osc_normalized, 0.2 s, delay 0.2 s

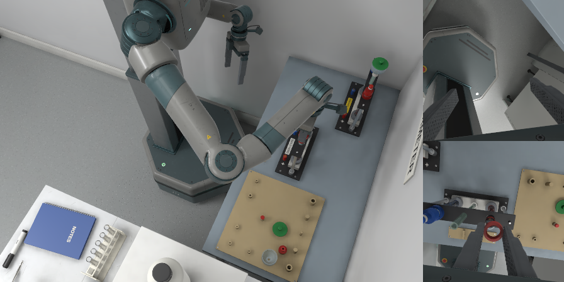R 580 -157 1039, 0 0 -100, 0 -100 0, 33. L 200 117 837, 3 -39 -92, 71 -64 29, 128. Base. Camera 635 -850 2309, -24 38 -89, 91 41 -6

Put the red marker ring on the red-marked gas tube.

[0.002, -0.002, -0.012, 0.000, 0.000, 0.000, 0.65, 0.000, -0.002, 0.000, 0.000, 0.000, 0.000, -1.00, 0.000, 0.000, 0.000]
